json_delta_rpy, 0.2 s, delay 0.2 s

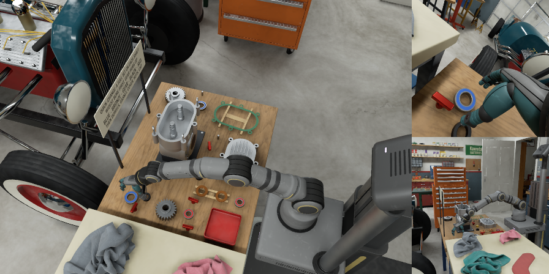R 709 81 781, 2 13 -99, 99 -12 0, 71, tips 13 -1 104, 17 80 105, 3 84 105. Base. Camera 267 558 2028, 16 -54 -83, -96 -29 1

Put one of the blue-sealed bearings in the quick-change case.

{"arm": {"position": {"x": 0.7, "y": 0.1, "z": -1.0}, "rotation": {"roll": 0.4, "pitch": 0.2, "yaw": -0.3}, "grip": 0.82, "thumb": {"thumb_x": 0.0, "thumb_y": -9.8, "thumb_z": -1.0}, "index": {"index_x": 0.0, "index_y": 6.5, "index_z": -1.0}, "middle": {"middle_x": 0.0, "middle_y": 1.0, "middle_z": -1.0}}}
